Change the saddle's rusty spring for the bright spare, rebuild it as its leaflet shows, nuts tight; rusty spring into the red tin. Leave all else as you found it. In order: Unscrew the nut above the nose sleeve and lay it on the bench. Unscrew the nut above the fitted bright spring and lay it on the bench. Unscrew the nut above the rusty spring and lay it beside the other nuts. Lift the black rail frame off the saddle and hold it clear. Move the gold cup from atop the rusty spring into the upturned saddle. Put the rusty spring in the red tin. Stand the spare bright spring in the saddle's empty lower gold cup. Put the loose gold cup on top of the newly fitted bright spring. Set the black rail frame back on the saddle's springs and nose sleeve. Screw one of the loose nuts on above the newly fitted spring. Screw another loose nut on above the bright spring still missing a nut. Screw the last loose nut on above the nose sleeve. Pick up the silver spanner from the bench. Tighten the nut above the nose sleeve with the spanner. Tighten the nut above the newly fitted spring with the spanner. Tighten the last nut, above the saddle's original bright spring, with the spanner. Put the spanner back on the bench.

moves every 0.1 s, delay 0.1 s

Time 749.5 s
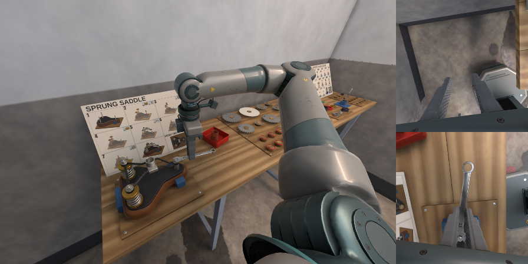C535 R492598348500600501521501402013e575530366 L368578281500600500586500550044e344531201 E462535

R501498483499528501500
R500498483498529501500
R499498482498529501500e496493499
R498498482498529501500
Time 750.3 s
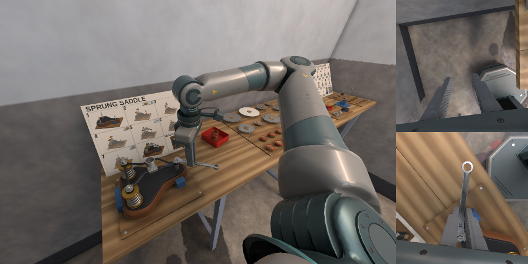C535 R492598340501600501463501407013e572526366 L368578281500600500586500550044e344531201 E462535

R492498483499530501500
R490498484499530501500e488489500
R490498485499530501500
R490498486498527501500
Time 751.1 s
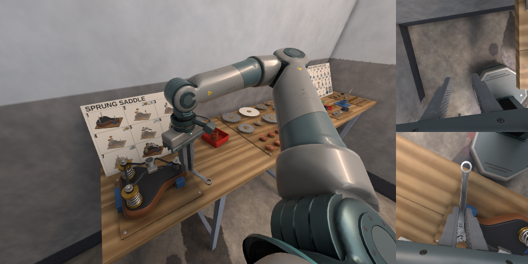C535 R489598335502600501431502428014e566521366 L368578281500600500586500550044e344531201 E462535

hold
hold
R497498497498500502500
R499498500498494502500
R501498502498488502500
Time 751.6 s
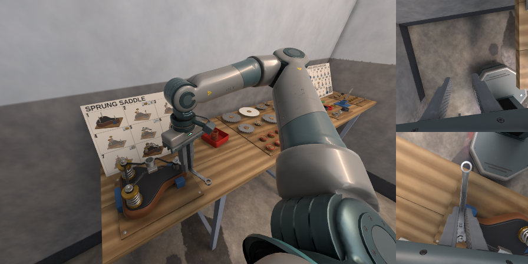C535 R490598335501600500434501425013e567522366 L368578281500600500586500550044e344531202 E462535

R503498504499486501500
R506498503500487501500
R510498499
R513498496
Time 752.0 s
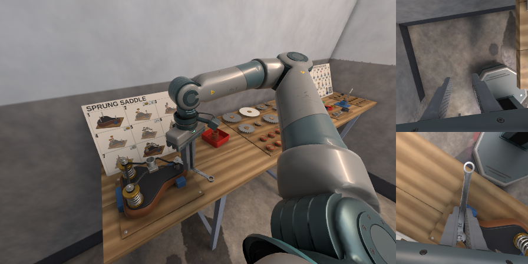C535 R492597336500600500443500418013e571524366 L368578281500600500586500550044e345531202 E462535

R514498495
R510498496
R506499497
R502499499
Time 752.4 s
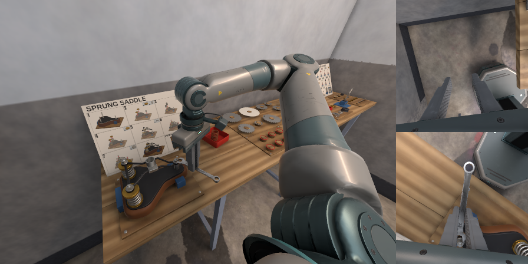C534 R495597335500600500444500417013e574525366 L368578281500600500586500550044e345531202 E462535

hold
hold
hold
R501492499e500494498
R499484498500497500500
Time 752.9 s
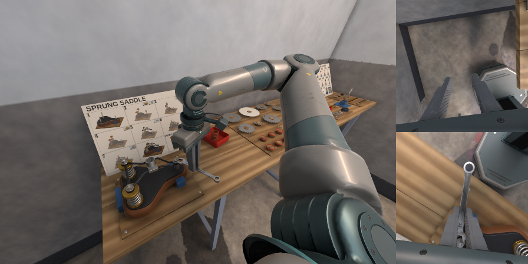C534 R495596335500600500444500417013e574525365 L368578281500600500586500550044e345531202 E462535

R490471492500487500500
R479464485500476500500
R465463476500466500500
R454469469500461500500e439471501
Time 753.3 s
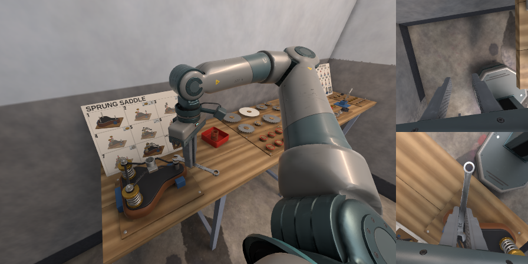C534 R488585331500600500468500405013e567518365 L368578281500600500586500550044e344531202 E462535

R447480464500459500500
R447491463500460500500
R457506469500465501500
R470517478499472501500
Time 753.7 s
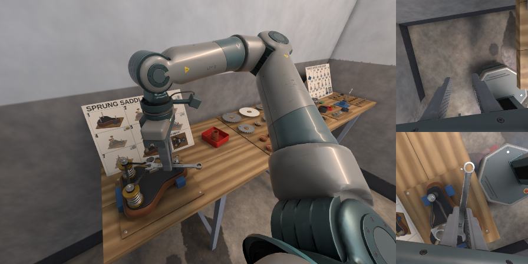C534 R473582321501600500508500400013e544511365 L368578281500600500586500550044e345531202 E462535

R484522488499483501500
R494519495
R500512498
hold
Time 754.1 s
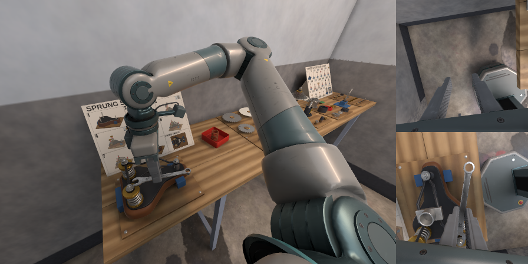C534 R468589317500600500523500403013e537515367 L368578281500600500586500550044e345531202 E462535

hold
R501500500
hold
hold
hold
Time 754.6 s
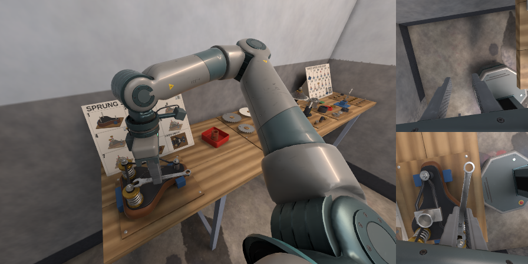C534 R468590318500600500523500403013e537516367 L368578281500600500586500550044e345531202 E462535

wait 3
R499500500500498500500
R497500499
R495501499500497500500e494499499
R495500498
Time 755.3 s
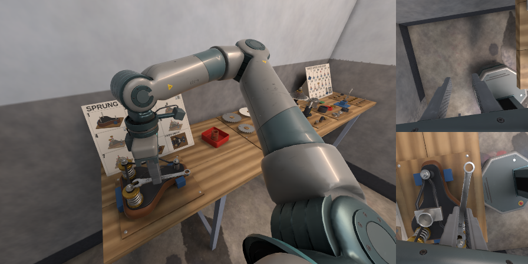C534 R467590318500600500525499403013e536516367 L368578281500600500586500550044e345531202 E462535

R497500497500500501500
R499499496500503501500
R501499494500505501500
R500499493500507500500
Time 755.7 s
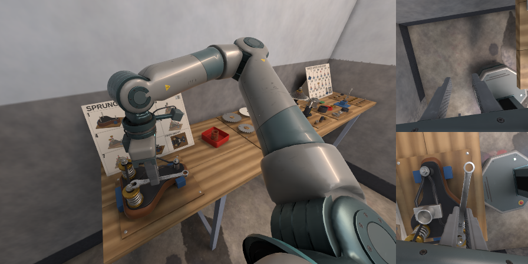C534 R466590317500600500523500403013e535515366 L368578281500600500586500550044e345531202 E462535

R499499492500509500500
R497499491500509500500
R495499491500510500500
R495499491500509500500
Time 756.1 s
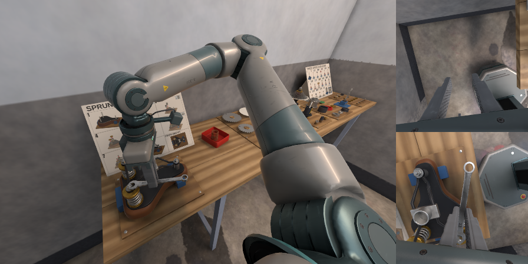C534 R465590314500600500512500401013e532513365 L368578281500600500586500550044e345531202 E462535

R496499493500507500500
R499499496
hold
hold
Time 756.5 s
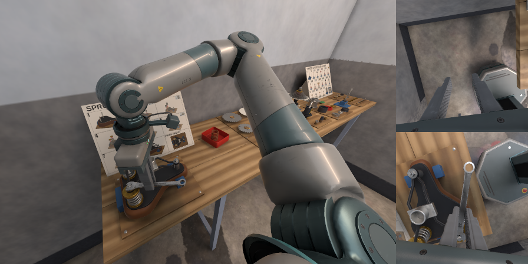C534 R464590313500600500506500400013e530512364 L368578281500600500586500550044e345531202 E462535

hold
R501499497499503500500
R501499495499507500500
R501499492500514500500
R501499489500519500500
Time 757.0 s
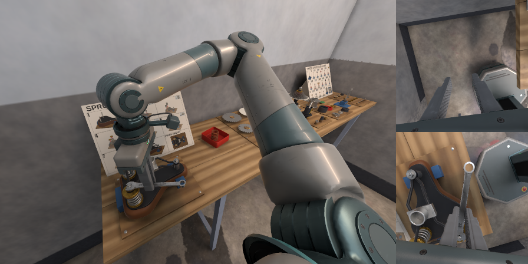C534 R464590312500600500502500400013e530511364 L368578281500600500586500550044e345531202 E462535

R500499487500523500500
R499499487500524500500
R498499487499524500500e491487492
R497499487499524500500
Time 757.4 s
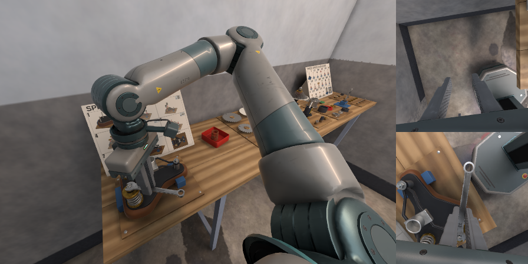C534 R464590308500600500477500403013e527507362 L368578281500600500586500550044e345531202 E462535

R496499488499524500500
R496499488500524500500
R495499488500525500500
R494499489500525500500
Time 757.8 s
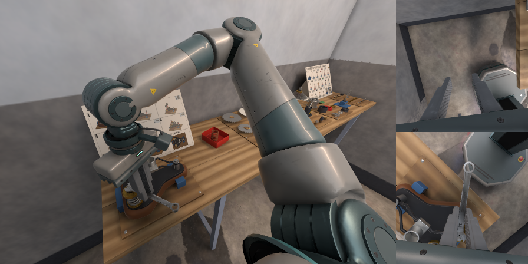C534 R463590304500600500450500413013e524503359 L368578281500600500586500550044e345531202 E462535

R493499489500525500500
R493499490500525500500
R492499490500525501500
R491499491500525501500
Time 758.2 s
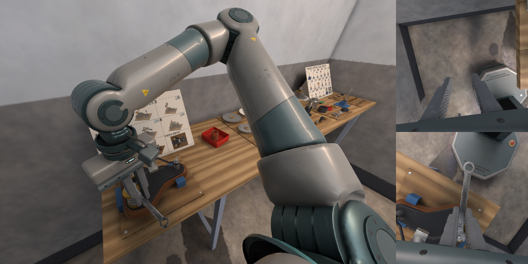C534 R461590301500600500431500428013e520499356 L368578281500600500586500550044e345531202 E462535

R491499492500525501500
R490499493500525501500e490488488
R490499493500525500500e490487488
R489499494500524500500
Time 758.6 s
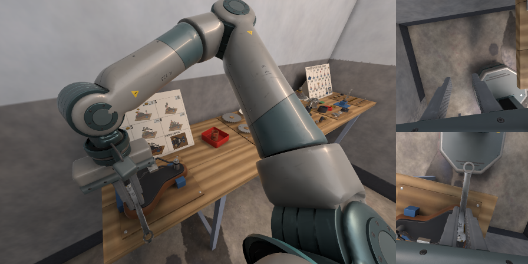C534 R458590299500600500414500449013e517495352 L368578281500600500586500550044e345531202 E462535

R491499496500521500500
R492499497500517501500
R495499498500511501500
R497499499500507501500
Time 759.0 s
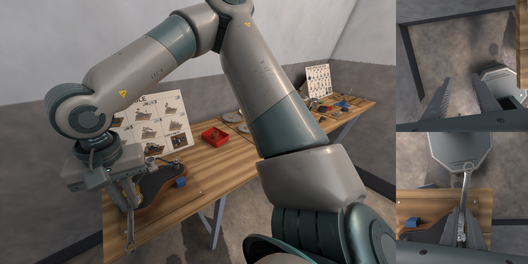C534 R455590298501600500405501468013e514493349 L368578281500600500586500550044e345531202 E462535

hold
hold
hold
R499498500500504501500
R497498500500507501500
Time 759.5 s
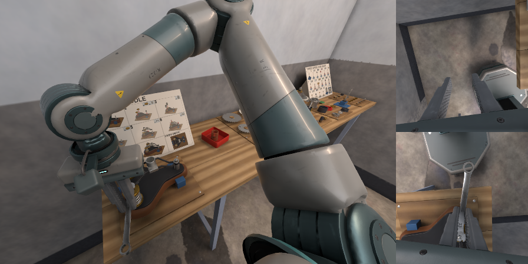C534 R454590297500600500404500471013e514492349 L368578281500600500586500550044e345531202 E462535

R495498499500511501500
R494498499500513501500
R494498499500513501500
R494498500500513501500
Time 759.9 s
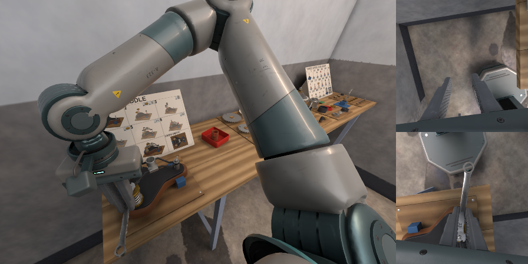C534 R453590297500600500402500481013e513491348 L368578281500600500586500550044e345531202 E462535

R494498500500513501500
R493498500500514501500
R493498500500514501500
R494499501500513501500
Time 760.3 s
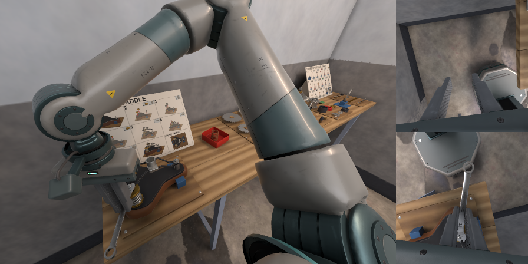C534 R451590297500600500400500492013e511490346 L368578281500600500586500550044e345531202 E462535

R494499501500513501500
R494499501500514501500
R493499501500514501500
R493499502500514501500
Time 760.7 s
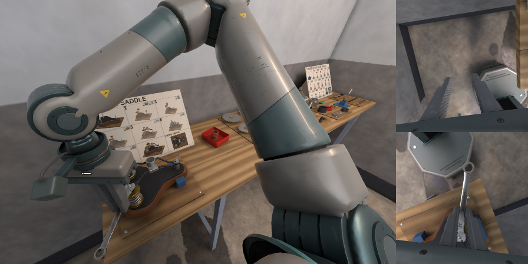C534 R449590297500600500400500507013e510489345 L368578281500600500586500550044e345531202 E462535

R494499502500514500500
R494499502501514500500
R501499500500499500500
hold
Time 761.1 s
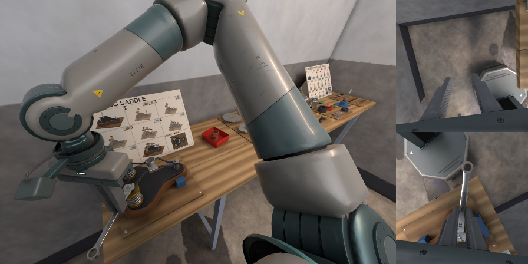C534 R448590297502600500401502515014e508488344 L368578281500600500586500550044e344531202 E462535

hold
hold
hold
hold
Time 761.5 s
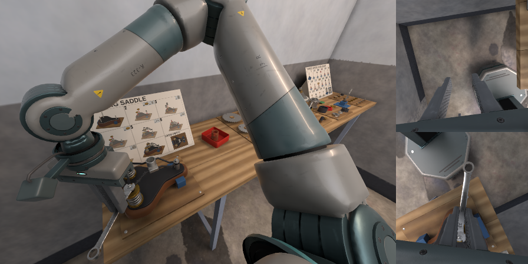C534 R449590296501600500401501510013e509489344 L368578281500600500586500550044e345531202 E462535

R502499500500498501500
R503499499500496501500
R504499495
R505498491
R505498486
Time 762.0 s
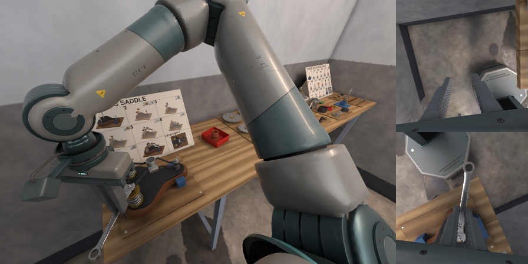C534 R449590295500600500400500507013e510488344 L368578281500600500586500550044e345531202 E462535

R505498486
R504498489
R503499495
hold
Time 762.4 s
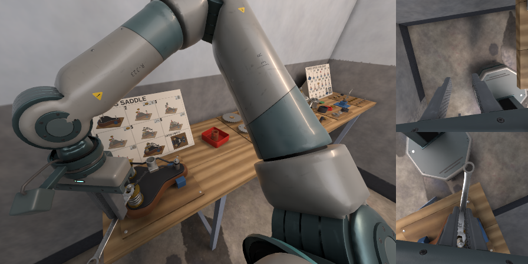C534 R450590292500600500400500507013e508487342 L368578281500600500586500550044e345531202 E462535

hold
hold
hold
R501493499
R501488501
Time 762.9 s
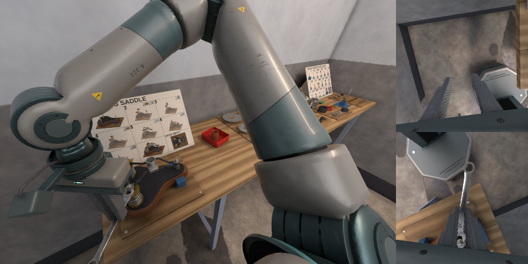C534 R450590292501600500400501507013e509487342 L368578281500600500586500550044e345531202 E462535

R499482508500497500500
R496480517500493500500
R490482532500488500500
R486487545500485500500
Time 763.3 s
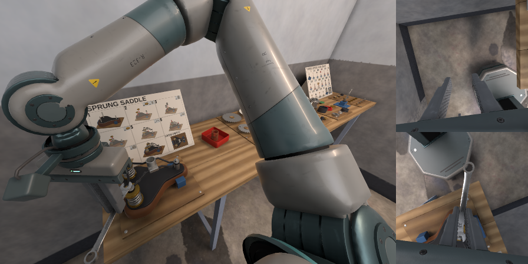C534 R449584296501600500400501500013e512488345 L368578281500600500586500550044e345531202 E462535

R483496554500483500500
R484503555500483501500
R487510544501485501500
R492515530501489501500
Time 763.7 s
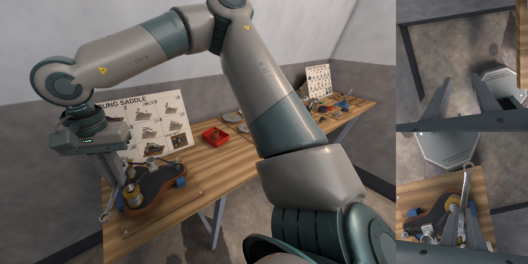C534 R443584313501600499402501481013e516497353 L368578281500600500586500550044e345531202 E462535

R496517515501493501500
R499515506
R500510501
hold
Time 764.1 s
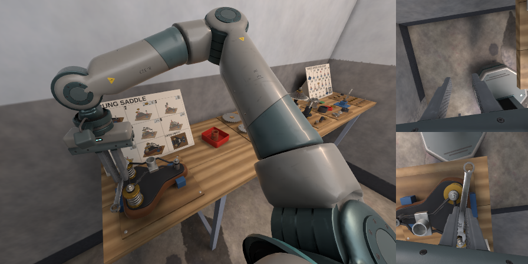C534 R442589317500600500403500475013e515501356 L368578281500600500586500550044e345531202 E462535

hold
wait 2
R503499500500498500500e500499499
R505499501500495500500
R506499502500493500500
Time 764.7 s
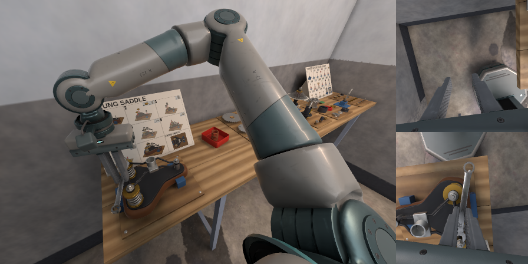C534 R442590318500600500404500473013e515501355 L368578281500600500586500550044e345531202 E462535

R506499502500493500500
R504499504
R501500505
R499500505
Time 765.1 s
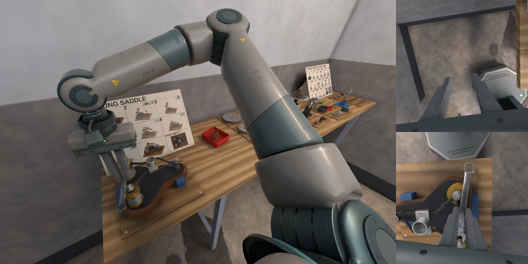C534 R443590319500600500406500467013e517502356 L368578281500600500586500550044e345531202 E462535

R499500505
R498499503
R498499502500502500500
R496499501501505500500
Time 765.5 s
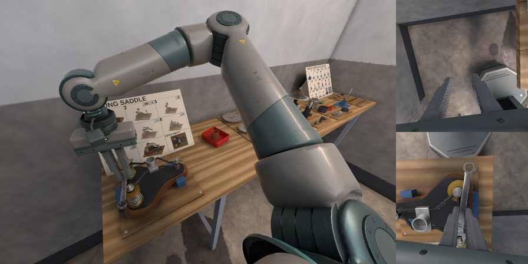C534 R442590320501600499405500467013e516502357 L368578281500600500586500550044e345531202 E462535

R494499501501507500500
R493499503501509501500
R493499503500510501500
R492499506500510501500
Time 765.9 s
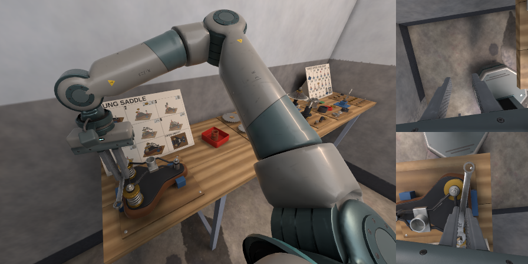C534 R441590320501600500403501475013e514502356 L368578281500600500586500550044e345531202 E462535

R492499507500510501500
R494499505
R498499502
hold
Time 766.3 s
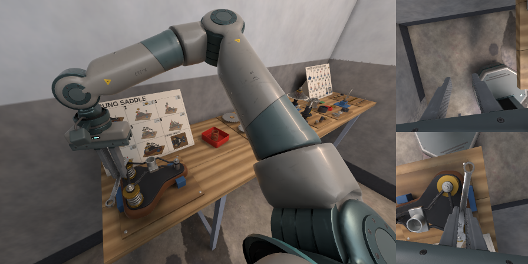C534 R438590322501600499401500485013e513501355 L368578281500600500586500550044e345531202 E462535

hold
hold
R499499500501504500500
R496499500501509500500
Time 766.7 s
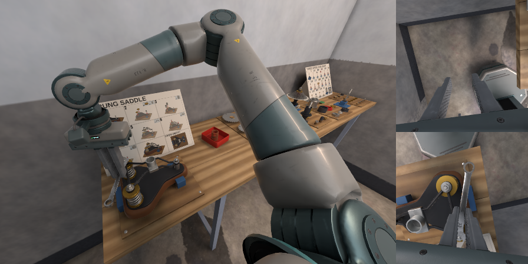C534 R438590322500600499401500486013e513501355 L368578281500600500586500550044e345531202 E462535

R493499500501516500500
R491499500500521501500
R489499501500524501500
R488499502500525501500
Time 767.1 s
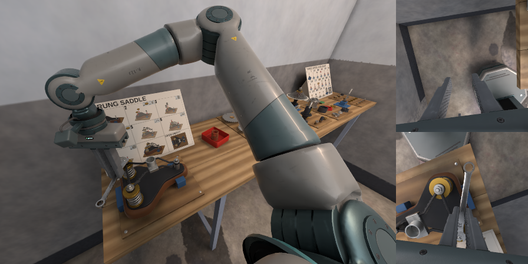C534 R434590322501600499400501509013e510500353 L368578281500600500586500550044e345531202 E462535

R488499503501526501500
R488499503501526501500
R489499504501526501500
R489499505501526501500
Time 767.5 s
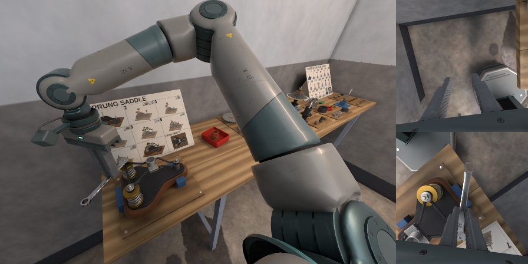C534 R430590322501600499407501537013e507498350 L368578281500600500586500550044e345531202 E462535

R489499506501526501500
R490499507501526501500e491493491
R490499508500526501500e492493491
R491499509501526501500e492494491
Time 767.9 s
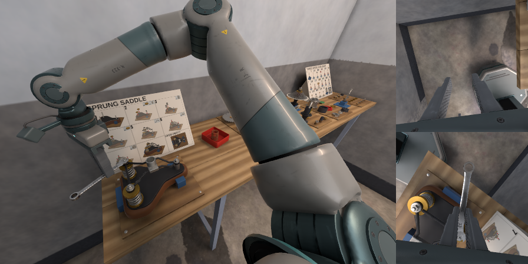C534 R427590324500600499419501558013e504496348 L368578281500600500586500550044e345531202 E462535

R492499510501527501500e492495492
R493499510501526500500
R494499510501523500500
R496499508501518500500
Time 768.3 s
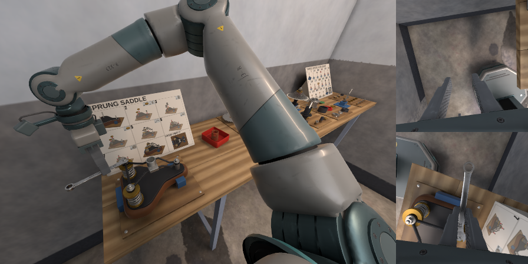C534 R424590327500600499438501578013e502494345 L369578281500600500586500550044e345531202 E462535

R498498506501512501500
hold
hold
R502499502501502500500
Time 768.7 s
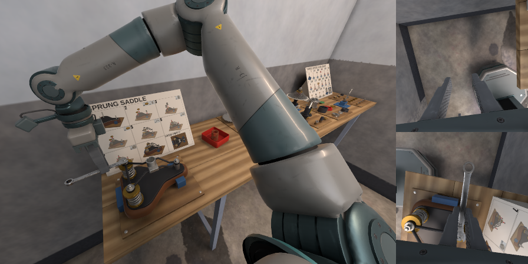C534 R423590328500600499445501584013e502494345 L369578281500600500586500550044e345531202 E462535

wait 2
R503499500501498500500
R503499498501495500500
R501498495
R498498492
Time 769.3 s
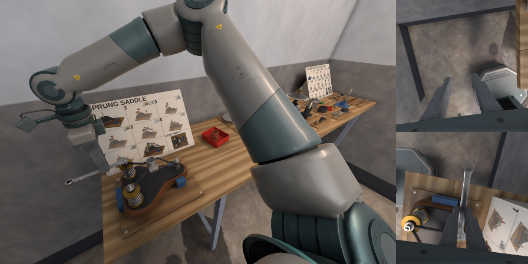C534 R423590327500600500443500582013e502494345 L369578281500600500586500550044e345531202 E462535

R494497489500498500500
R493498488
R495498490
R498499495
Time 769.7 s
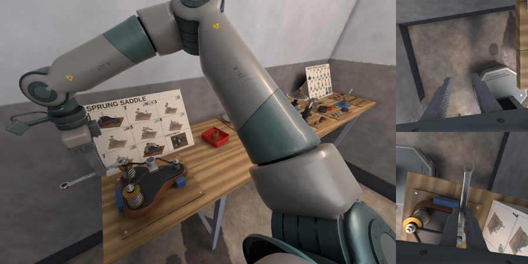C534 R421590324500600500441500581013e499493343 L368578281500600500586500550044e345531202 E462535

hold
R501499500
hold
hold
